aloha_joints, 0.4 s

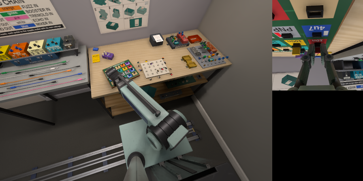R joints -23 81 26 12 -9 -41 14, 645 230 55, 63 16 -76, -25 97 0, 13. Torso joints 688. Base. Camera 17 152 791, 47 -13 -87, -27 -96 0
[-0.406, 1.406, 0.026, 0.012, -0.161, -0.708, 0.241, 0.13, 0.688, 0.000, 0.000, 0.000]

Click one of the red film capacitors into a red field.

[-0.406, 1.406, 0.027, 0.013, -0.160, -0.717, 0.240, 0.00, 0.687, 0.000, 0.000, 0.000]
